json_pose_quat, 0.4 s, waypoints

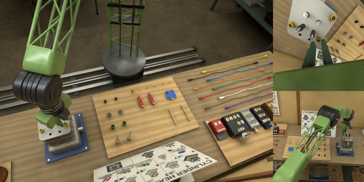R 1083 -251 218, 0 0 -100, -89 45 0, 18. Base. Camera 1339 -40 864, -53 9 -85, 4 100 9
{"arm": {"position": [1.083, -0.251, 0.218], "rotation": [0.002, -0.523, 0.853, 0.001], "gripper": 0.018}, "base": [0.000, 0.000, 0.000]}

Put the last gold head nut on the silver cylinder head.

{"arm": {"position": [1.072, -0.240, 0.264], "rotation": [-0.003, -0.561, 0.828, 0.001], "gripper": 0.024}}
